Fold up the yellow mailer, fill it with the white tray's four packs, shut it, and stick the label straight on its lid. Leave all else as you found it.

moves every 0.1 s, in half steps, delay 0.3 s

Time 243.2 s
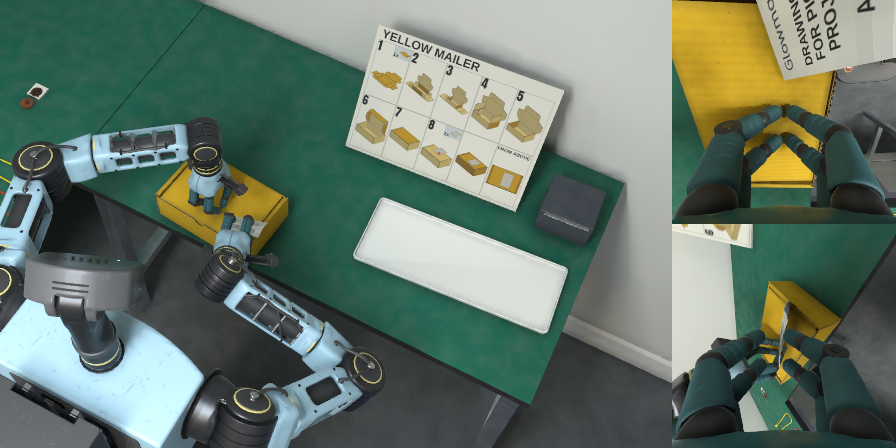C559 R470883472509564576493577436018t518473631i519507632m481506630r481472631e525879395 L453901502500600500447500415003t519509631i519490631m481491631r481509631e379849482

R498498499
R497498500
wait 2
R498500499
hold
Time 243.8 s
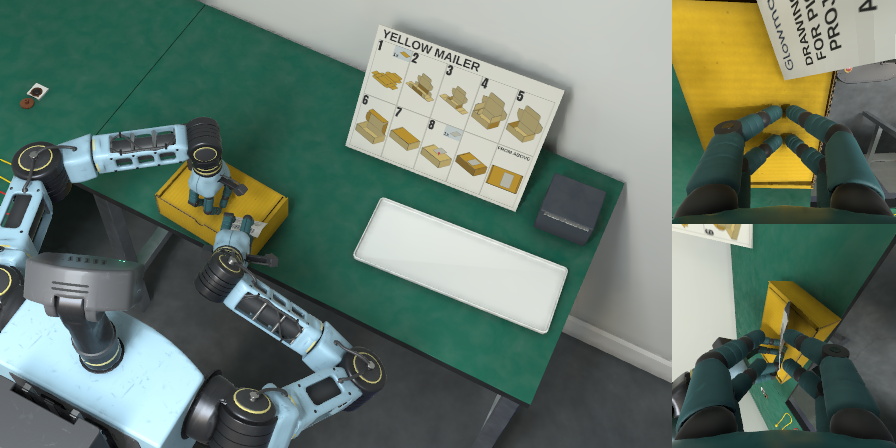C559 R469883472509564576493577436018t518473631i519507632m481506630r481472631e525879396 L453901502500600500447500415003t519509631i519490631m481490631r481509631e379849482

hold
R500492497 L500486497
R500484497 L498472499
R497478500500502500500 L492456507500500497500
R491478505504504498500 L483448515497500495500
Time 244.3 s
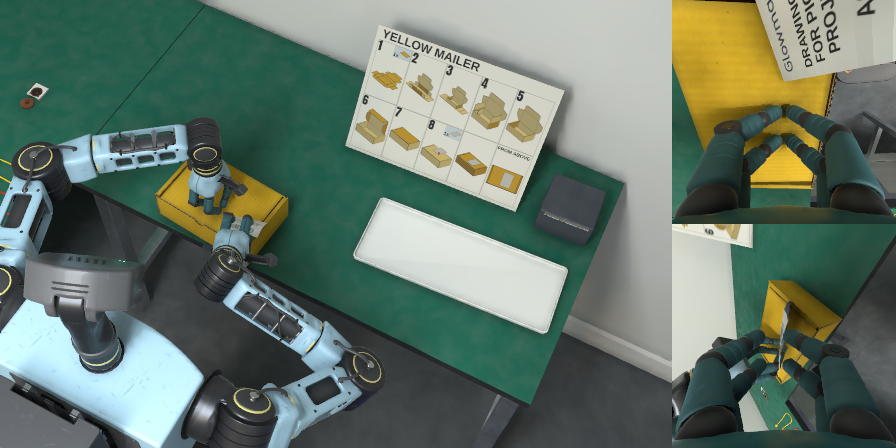C559 R469883472509564576493577436018t518473631i519507632m481506630r481472631e525879396 L453901502500600500447500415003t519509631i519490631m481490631r481509631e379849482

R481488518508510496500 L466442534491500488500
R469500529513514493500 L449438552488502483500
R462508539516518490500 L437436567486502479500e444478500
R455512544520520488500 L432436574486502476500
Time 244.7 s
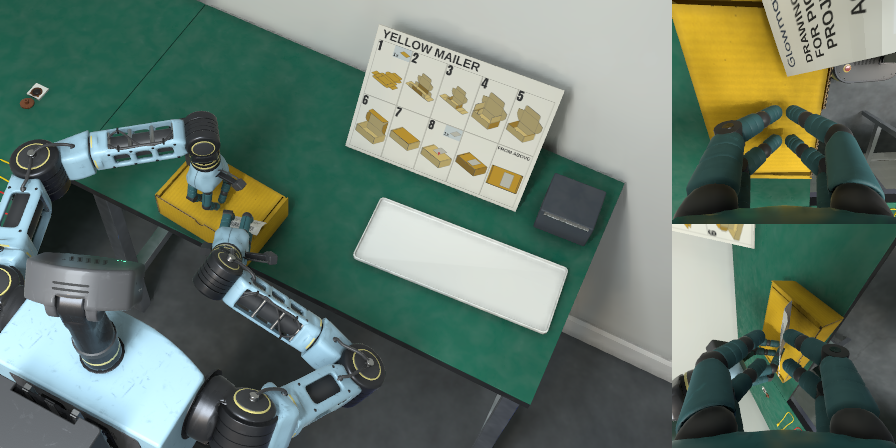C559 R469881473510563577492577437018t518473631i519507632m481506630r481472631e523878398 L451895503502600499447500415003t519509631i519490631m481490631r481509631e376846482

R455514544521520486500 L432436574486502476500
R454516545521522486500 L434438571486502476500
R455516544521522486500 L450454550489502481500
R454516545523522487500
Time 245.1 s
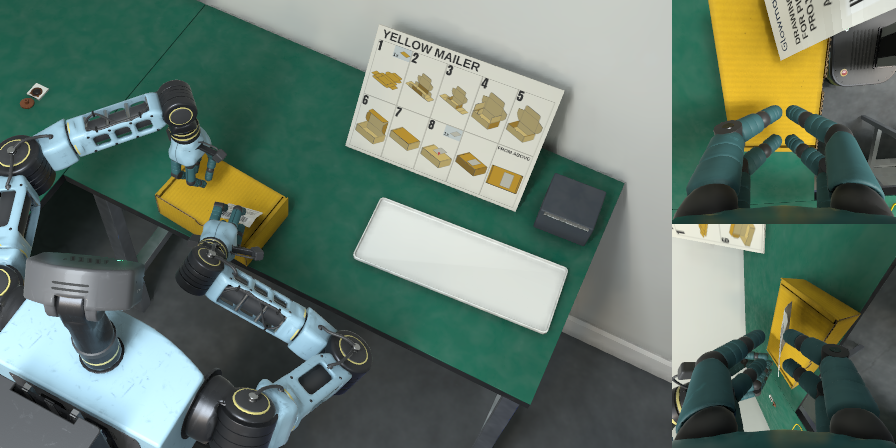C559 R464882479521556580491582444018t518473631i519507632m481506630r481472631e515879406 L443886513513599492446500416003t519509631i519490631m481490631r481509631e368843482

R455516544523520487500
R455516544523520487500
R457516545521520486500
R458514543520520488500
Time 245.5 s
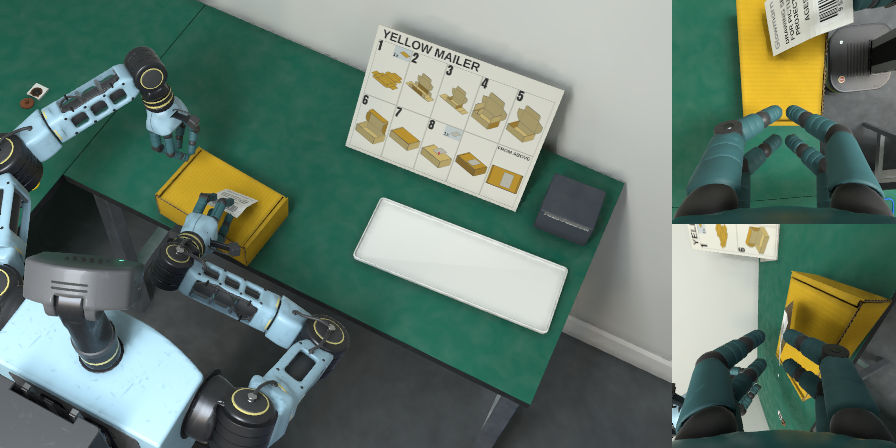C559 R457884486534546582491589455018t518473631i519507632m481506630r481472631e505879413 L435879521522597485446500416003t519509631i519490631m481490631r481509631e365842482

R468510531515514491500
hold
hold
hold
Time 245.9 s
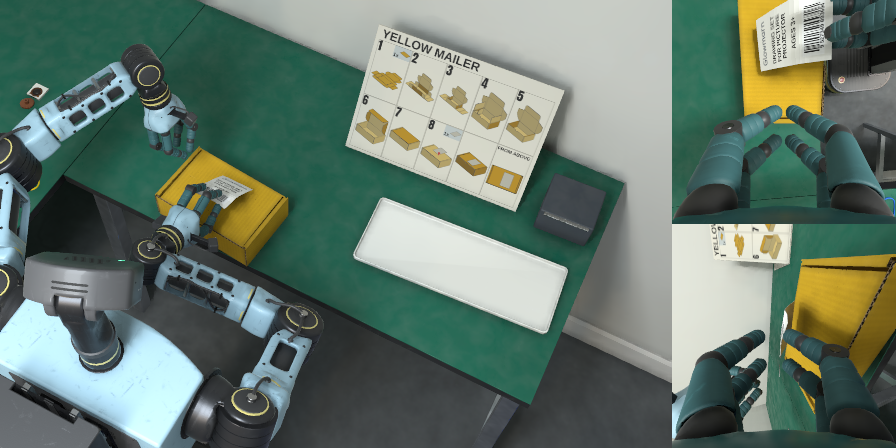C559 R450887494547533582493594466018t518473631i519507632m481506630r481472631e493878417 L435879521522596485446500416003t519509631i519490631m481490631r481509631e365842482

hold
hold
hold
R501498498
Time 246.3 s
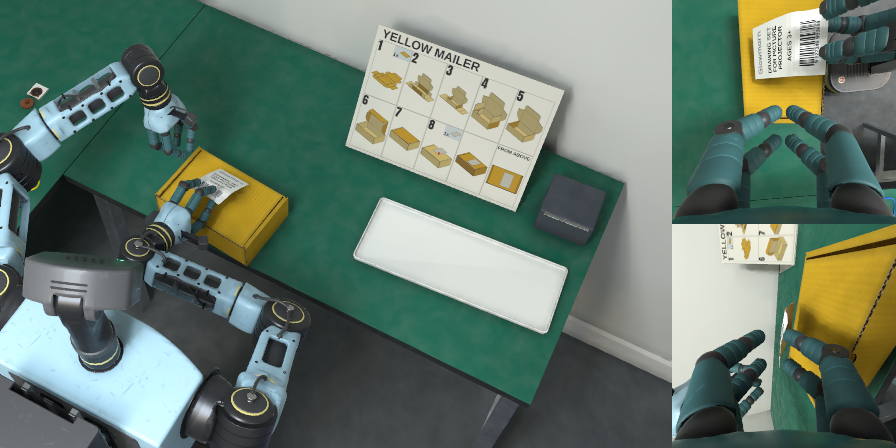C559 R449887495548531582494595468018t518473631i519507632m481506630r481472631e492878418 L435879521522596486446500416003t519509631i519490631m481490631r481509631e365842482

hold
R503502502500502500500
R504508508
R504514511500504500500
R504518508499504502500
